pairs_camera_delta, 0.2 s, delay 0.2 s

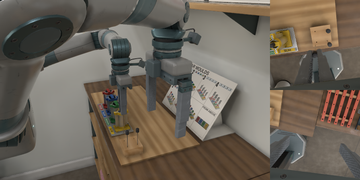R 76 72 565, 2 91 41, 42 36 -83, 128. L -50 84 907, 2 91 41, 33 38 -86, 13. Base. Camera 638, -2 -91 -41

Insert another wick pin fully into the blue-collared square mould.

R: position x=+0 y=+0 z=+1 rotation rx=+0.0 ry=+0.1 rz=-0.1 | L: position x=-20 y=-93 z=+39 rotation rx=-0.1 ry=-0.5 rz=-0.2 grip=-4 | base forward=+0 left=+0 turn_left=+0.0
